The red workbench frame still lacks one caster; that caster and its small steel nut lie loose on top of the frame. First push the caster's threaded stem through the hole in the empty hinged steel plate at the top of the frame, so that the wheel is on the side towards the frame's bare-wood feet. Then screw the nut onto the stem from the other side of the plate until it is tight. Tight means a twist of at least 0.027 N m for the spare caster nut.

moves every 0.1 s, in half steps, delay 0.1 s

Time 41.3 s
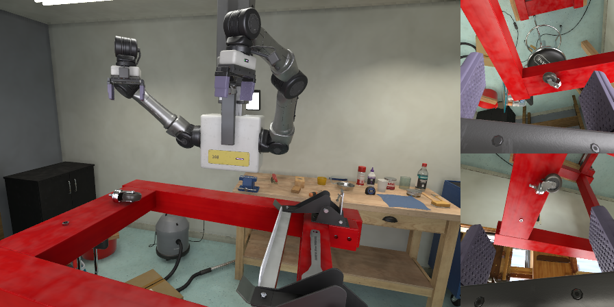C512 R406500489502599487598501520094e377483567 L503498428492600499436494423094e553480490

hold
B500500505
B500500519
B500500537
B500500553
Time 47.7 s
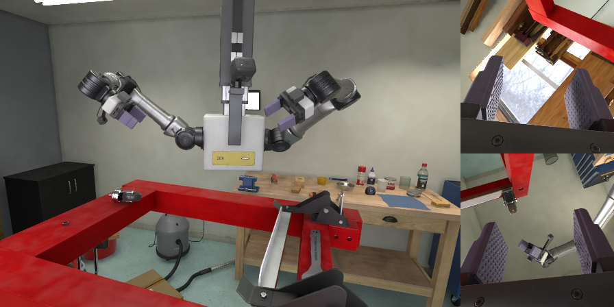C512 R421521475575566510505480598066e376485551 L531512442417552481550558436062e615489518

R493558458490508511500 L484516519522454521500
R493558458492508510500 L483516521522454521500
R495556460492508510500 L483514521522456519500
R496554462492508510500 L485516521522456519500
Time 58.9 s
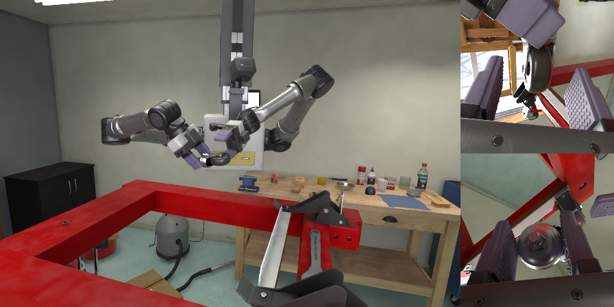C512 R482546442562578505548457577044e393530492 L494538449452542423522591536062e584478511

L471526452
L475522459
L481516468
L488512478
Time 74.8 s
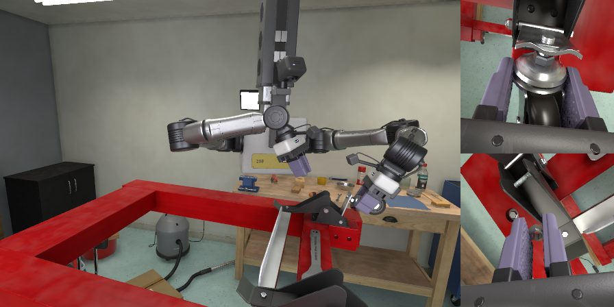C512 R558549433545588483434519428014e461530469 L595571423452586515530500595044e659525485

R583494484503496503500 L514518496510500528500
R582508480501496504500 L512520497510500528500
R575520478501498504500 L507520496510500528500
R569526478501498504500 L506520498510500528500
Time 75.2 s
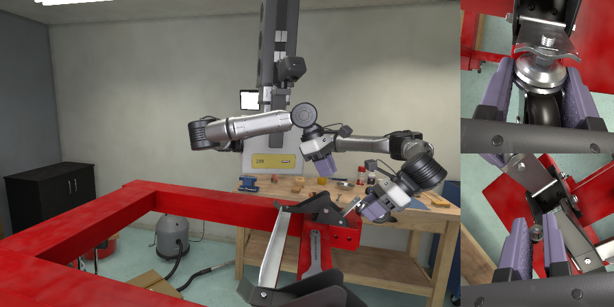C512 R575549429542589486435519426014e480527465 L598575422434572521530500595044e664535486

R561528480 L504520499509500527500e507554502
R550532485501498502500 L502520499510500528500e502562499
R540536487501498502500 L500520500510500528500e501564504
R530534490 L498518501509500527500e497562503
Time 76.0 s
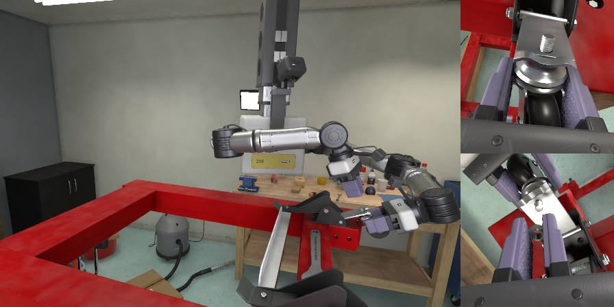C512 R592563424541590487436518425014e500533463 L599581421413542527530500595044e664558486

L498500501
hold
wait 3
R498498499
hold
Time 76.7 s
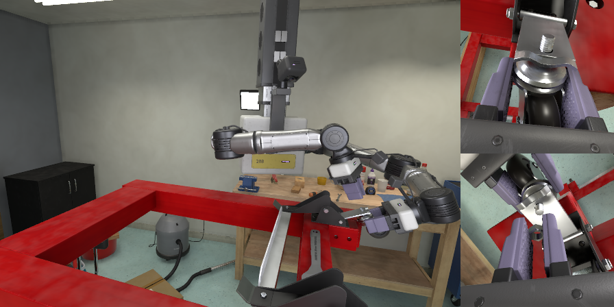C512 R593563424541590487436518425014e500534463 L599582421414542527530500595044e664558486

hold
hold
R501510498
R505518497
R508522498
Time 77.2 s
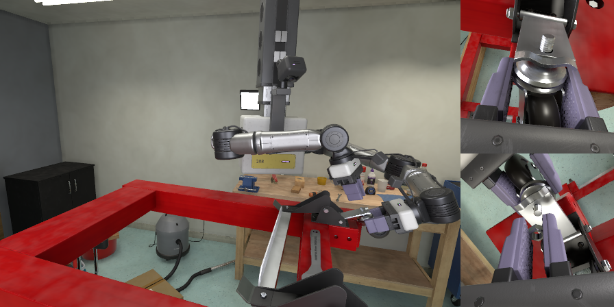C512 R593565423541591487436518425014e500534463 L599582421414542527530500595044e664558486

R508518498
R508516498
R508514498
R506514498
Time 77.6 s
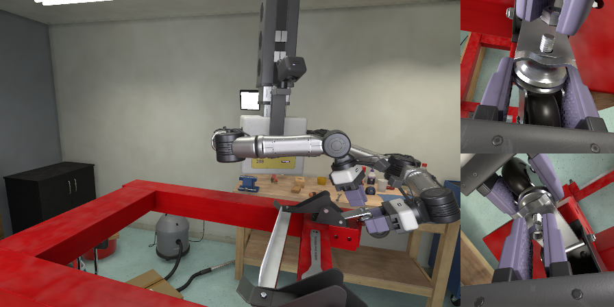C512 R595568423541590487436518425014e502537463 L599582421414542527530500595044e664558486

R504512499
R501508498
R501506498
R501506498
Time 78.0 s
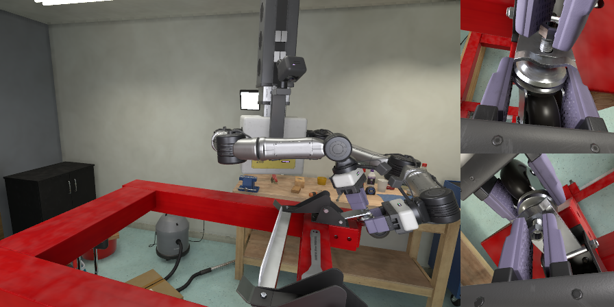C512 R595570423541590487436518425014e503538462 L599582421414542527530500595044e664558486

hold
hold
R500500500
R498498501
R500500500
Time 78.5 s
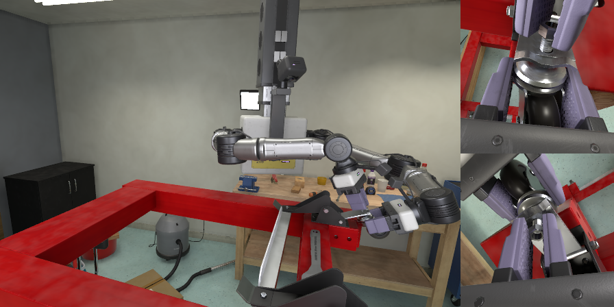C512 R595571423541590487436518425014e503538462 L599582421414542527530500595044e664558486

hold
R502502499
R503502497
hold
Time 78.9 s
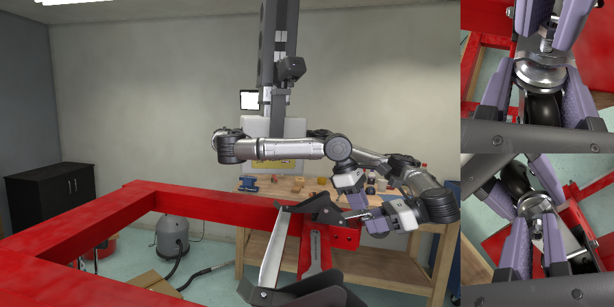C512 R595570423541590487436518425014e503538463 L599582421414542527530500595044e664558486

R499502498
R498502499
R496504499
R496504501
hold
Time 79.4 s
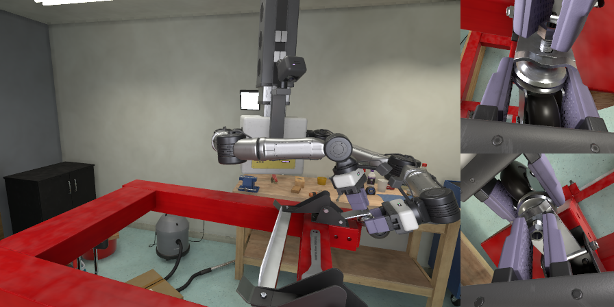C512 R596570422541590487436518425014e503538462 L599582421414543527530500595044e664558486

R499502502501500502500
hold
R501500504
R502500501
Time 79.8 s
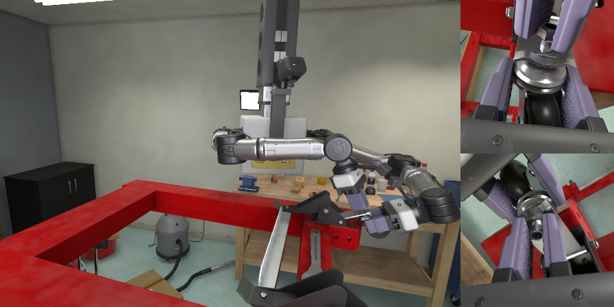C512 R595571423541590487436518425014e503538462 L599582421414543527530500595044e664558486

hold
R502500499
R500500500
R498502501
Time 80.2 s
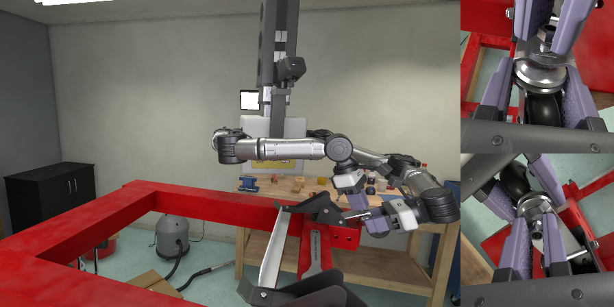C512 R596571422540591487436518425014e503538463 L599582421414542527530500595044e664558486

hold
hold
R500504500
R502508499502506499500
R502508499517540495500
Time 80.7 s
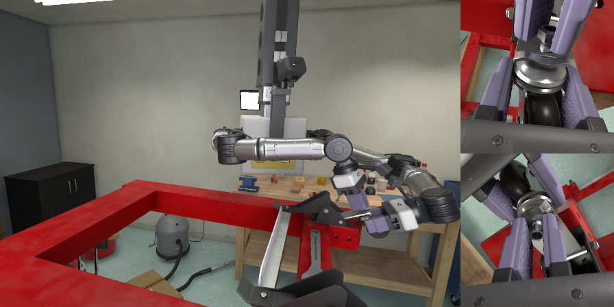C512 R596571422540591487436518425014e503538463 L599582421414542527530500595044e664558486

R502506499534578489500
R502504499542596487500
R500504500544600486500
R500504500544600486500
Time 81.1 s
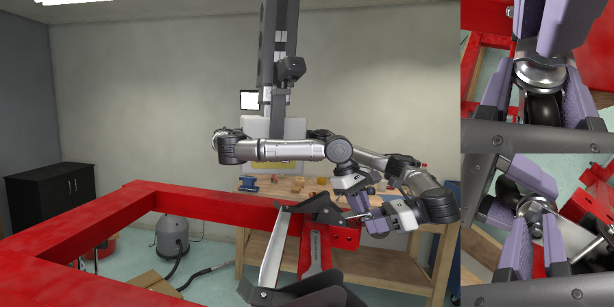C512 R596572422541591487412535467014e504538463 L599582421414543527530500595044e664558486

R500504500544600486500e504492499
R500504500544600486500
R500502500544600486500
R500504500544600486500
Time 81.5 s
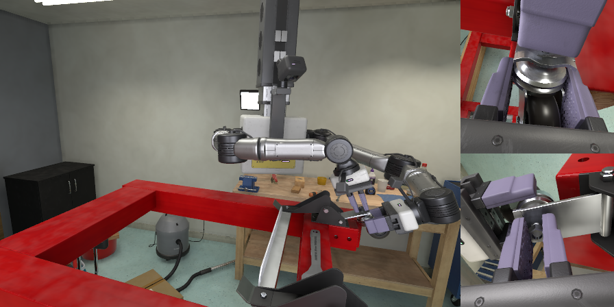C512 R596572422541590487421542544014e503537463 L599582421414543527530500595044e664558486

R500504500544600486500
R500504500544600486500
R500502500546600486500
R500502500544600486500
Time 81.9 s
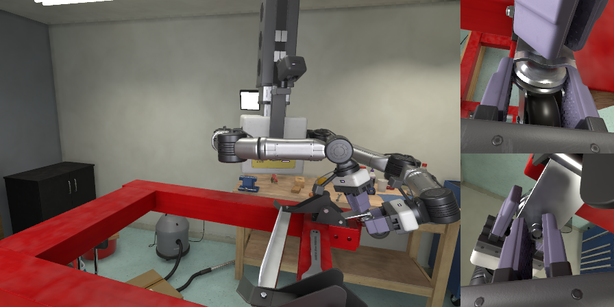C512 R596572422541590487478523595014e504537463 L599582421414543527530500595044e664558486

R500502500544600486500e501488502
R500504500544600486500
R500502500544600486500
R500502500544600486500
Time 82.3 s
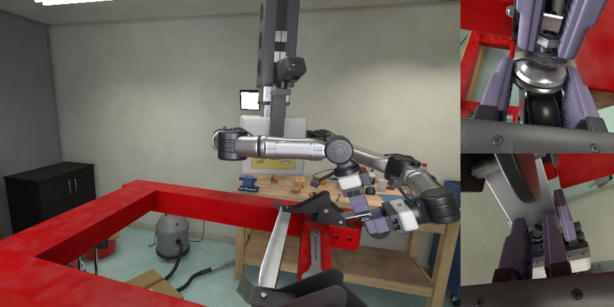C512 R596572422541590487549490587014e504535463 L599582421414543527530500595044e664558486

R500502500544600486500
R500502500544600486500
R500502500544598488500
R500502500544598488500
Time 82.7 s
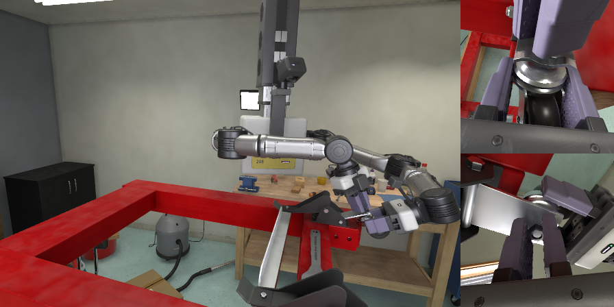C512 R596572422541590487589463525014e503534463 L599582421414543527530500595044e664558486

R500504500544600486500
R500504500542600487500
R500502500544600486500
R500502500544600486500
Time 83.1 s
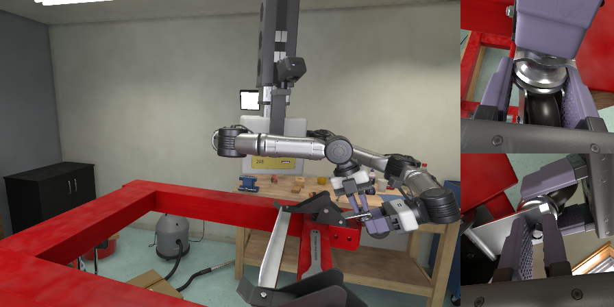C512 R596572422541590487575459449014e504533463 L599582421414543527530500595044e664558486

R500502500540592487500
R500502500527558493500
hold
R500502500502504499500
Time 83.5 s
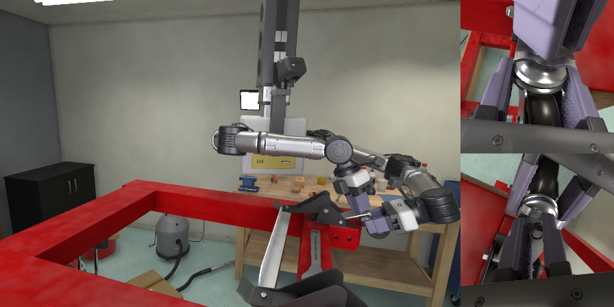C512 R596572422541591487527475407014e504531463 L599582421414543527530500595044e664558486

hold
hold
R500502500501500502510
R500502500501500502509
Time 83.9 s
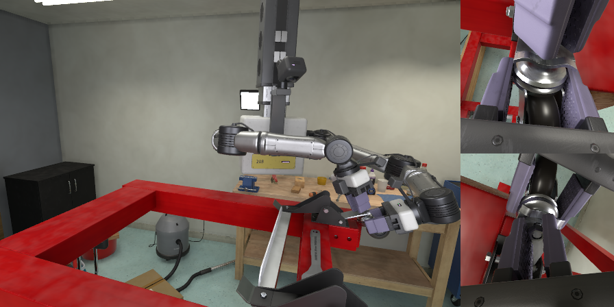C512 R596572422541591487525476406014e504531463 L599582421414543527530500595044e664558486

hold
hold
hold
L498498501500500500500
